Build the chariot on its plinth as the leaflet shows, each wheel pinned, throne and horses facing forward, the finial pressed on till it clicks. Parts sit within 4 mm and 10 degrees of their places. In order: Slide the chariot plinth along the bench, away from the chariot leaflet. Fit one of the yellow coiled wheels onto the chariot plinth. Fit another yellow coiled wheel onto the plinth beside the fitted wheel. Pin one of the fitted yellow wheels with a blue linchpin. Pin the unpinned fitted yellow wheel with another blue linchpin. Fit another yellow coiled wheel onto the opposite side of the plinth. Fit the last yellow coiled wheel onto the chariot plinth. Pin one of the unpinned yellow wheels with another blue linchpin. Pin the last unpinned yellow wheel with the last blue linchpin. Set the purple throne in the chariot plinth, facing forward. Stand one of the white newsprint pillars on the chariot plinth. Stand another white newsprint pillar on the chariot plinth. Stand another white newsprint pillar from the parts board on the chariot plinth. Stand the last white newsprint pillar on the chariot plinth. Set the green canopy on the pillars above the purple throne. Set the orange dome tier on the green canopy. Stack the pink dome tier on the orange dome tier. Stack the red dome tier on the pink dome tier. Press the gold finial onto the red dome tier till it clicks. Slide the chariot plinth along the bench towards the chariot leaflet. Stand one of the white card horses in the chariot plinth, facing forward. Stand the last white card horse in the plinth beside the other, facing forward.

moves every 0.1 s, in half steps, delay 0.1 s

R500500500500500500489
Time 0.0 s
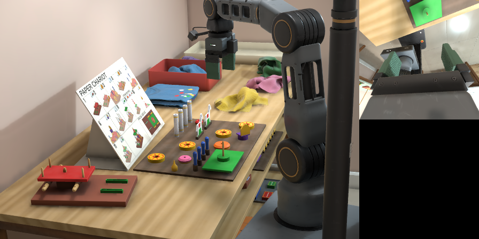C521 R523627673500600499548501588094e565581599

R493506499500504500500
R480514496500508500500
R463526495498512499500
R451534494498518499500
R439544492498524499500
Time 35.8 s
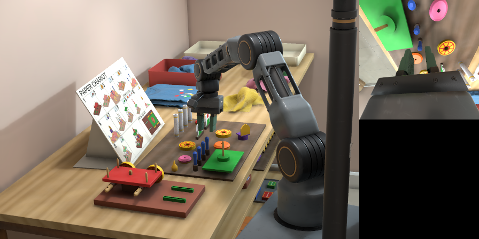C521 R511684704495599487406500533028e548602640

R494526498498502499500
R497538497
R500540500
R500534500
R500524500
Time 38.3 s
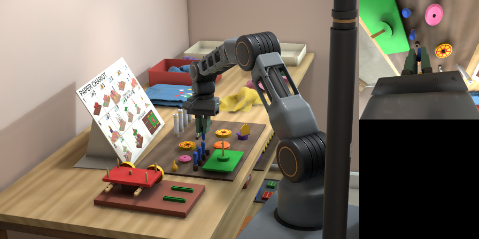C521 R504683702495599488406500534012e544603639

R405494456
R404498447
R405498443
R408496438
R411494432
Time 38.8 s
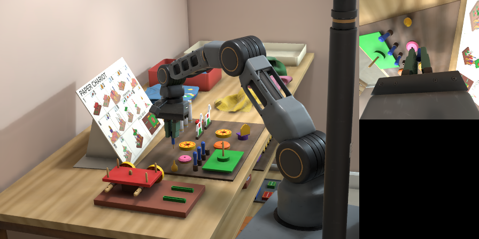C521 R478682688496599488406500534012e533604634

R413492429499498502500
R417492427
R423490430
R432490432
R444492442
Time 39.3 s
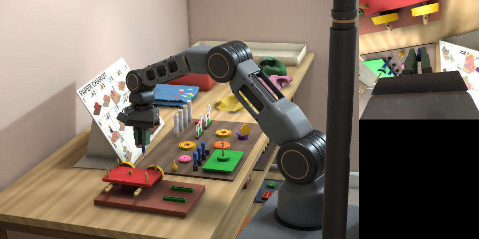C521 R457680669496599487406500534012e525605626

R455496453499502502500
R468498466
R481500476
R490500487
hold
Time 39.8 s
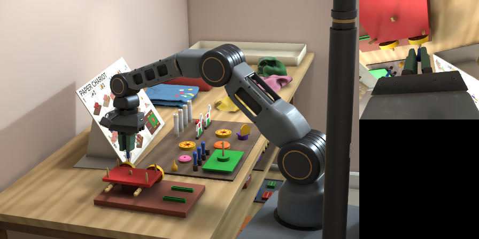C521 R450679660495599487406500534012e521606623

hold
hold
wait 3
R503506500
R503512500498502499500
R501514498
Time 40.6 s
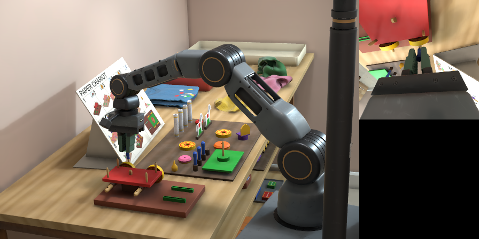C521 R450681660495599486406500535012e521607623

R500512500500500500500
R500510500
R500510500
R500512500
R500512500
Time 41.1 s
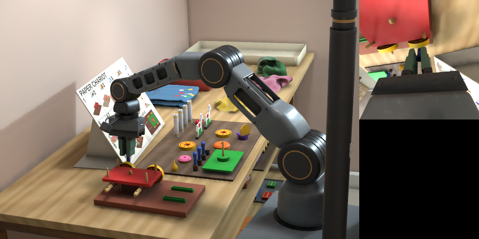C521 R450684660495599486406500535012e521607623

R500514500
R500516500
hold
hold
R500500500
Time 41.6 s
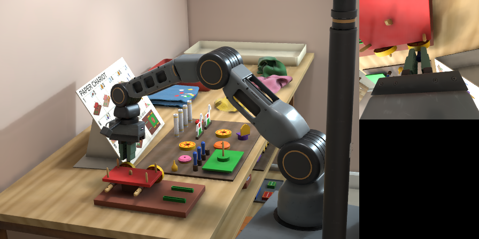C521 R450687660495599486406500535012e520608624

hold
hold
hold
R500500500500500500510
hold
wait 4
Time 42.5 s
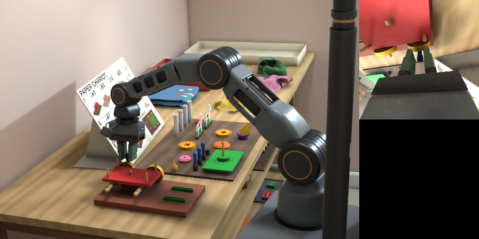C521 R450687660495599486406500535022e520608624

hold
hold
R500482500
R504464501
R519454508503502503500
R537460518505504507506
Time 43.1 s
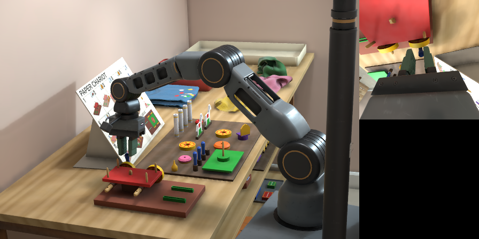C521 R452681660495599487406499535022e522605623

R563474533503504505500
R581492546502506501500
R591506556497506497500
R593514557497506495500
R595518554497508495500
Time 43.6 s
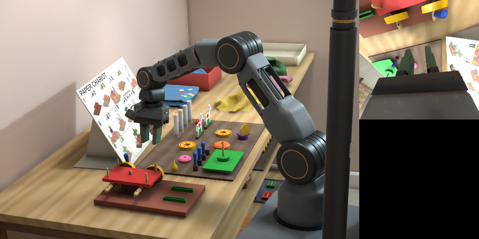C521 R472679673493599488408498540028e534598625

R596518547498508496500
R595516539500508497500
R590514529500508497500
R578510522501508498500
R563506515500506500500
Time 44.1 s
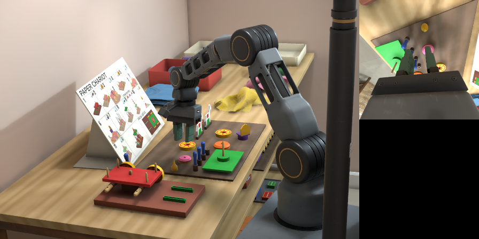C521 R496683683494599487412500547028e544595628

R545504508500504500500
R529504506
R515502504
hold
hold
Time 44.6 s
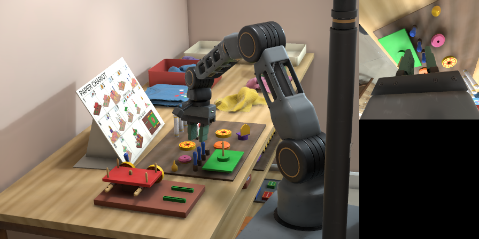C521 R503683684493599488413500549028e547593627

hold
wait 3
R500514500
R500528500500502500500
R502536501
R502538501
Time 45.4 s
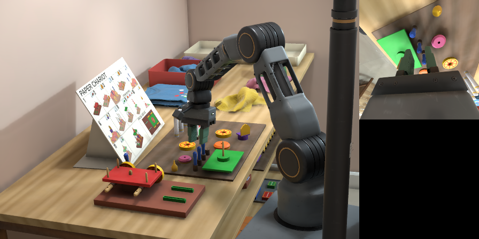C521 R503687684493599488413500549028e546595629

R500534500
R500524500
R500512500
R500504500
hold
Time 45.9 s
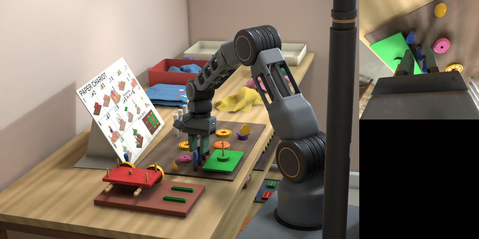C521 R503694685493599488413500550028e545596631

R500500500500500500482
hold
hold
hold
hold
hold
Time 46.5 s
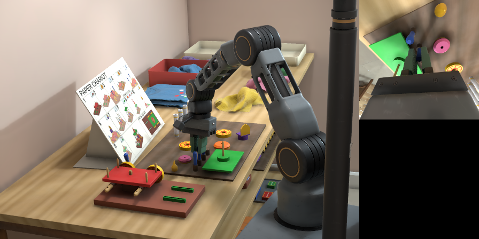C521 R503694685493599488413500550012e545597631

hold
R500500500500500500497
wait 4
R500488500
R500476500
R500464500
R497458497
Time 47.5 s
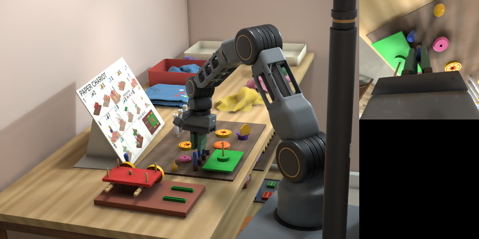C521 R503689685493599488413500550012e546595630

R476456491503500500500
R453460482506500502500
R434470464506502502500
R429478445
R429486429
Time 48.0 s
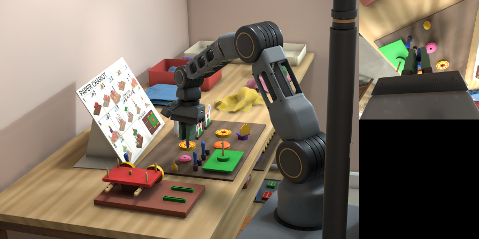C521 R491680677492599491414498550012e544592623

R432492422497500500500
R438496424
R445498432496500499500
R454500442
R462502451497500500500
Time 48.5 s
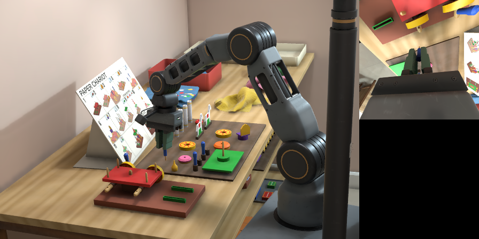C521 R475679658493599489414500550012e539591616

R472502464
R482502478
R490502490
hold
hold
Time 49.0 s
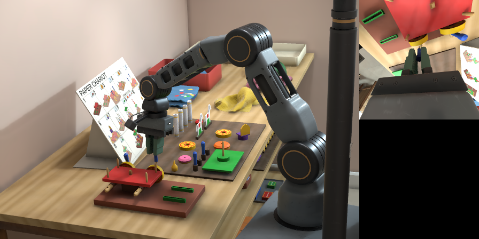C521 R471679652493599489414500550012e537592614

hold
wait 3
R500508500497502500500
R500514500
R499516502
R500512500
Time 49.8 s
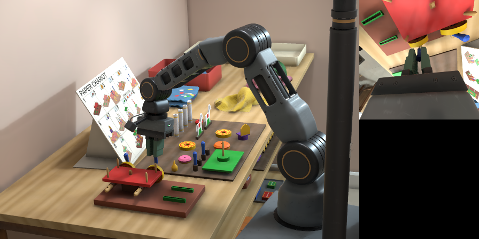C521 R471682652493599487414500551012e536592615

R500510500
R500512500
R500516500
R500520500
R500514500
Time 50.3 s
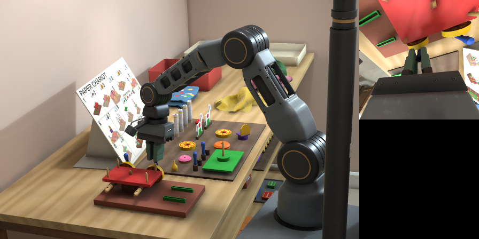C521 R471686652493599487414500551012e535593616

hold
hold
hold
hold
R500500500500500500510
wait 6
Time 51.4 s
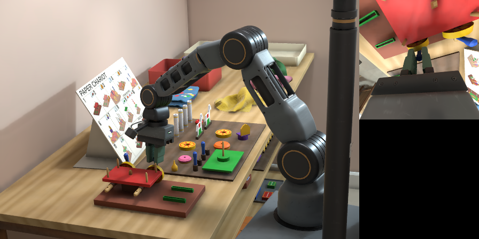C521 R471686652493599487414500551022e535594616

hold
hold
hold
R500482500
R502464504
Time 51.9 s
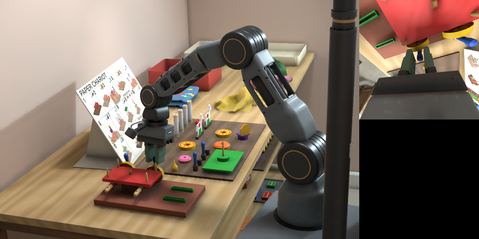C521 R471685652493599487414500551022e535593616

R505458522496504499500
R506466546490510500540
R512480577487514500540
R520496596489514501540
R525510606490514502540
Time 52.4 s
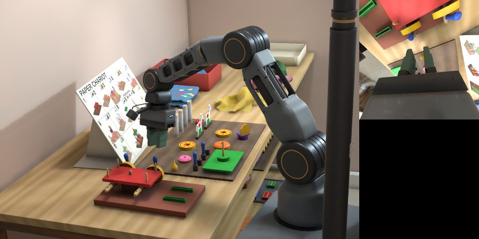C521 R474678667491598480419504558028e536596623

R526520607492512504540
R529526606493512505537
R533530605495514506500
R537530603496514507500
R539532601498512509500
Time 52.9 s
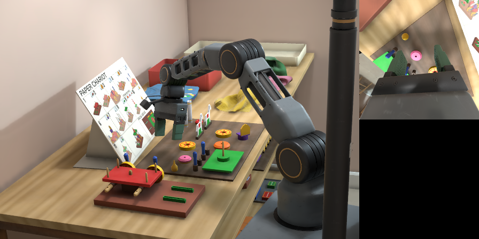C521 R482684695484596476426505567073e536610641

R538532596498512509500
R539530586498512509500
R534524572498512509500
R527520558499510507500
R518514541499508507500
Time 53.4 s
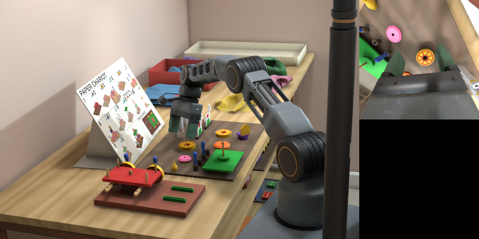C521 R491691715475594475433501574074e539622653

R514510527499506504500
R507504514
hold
hold
hold
hold
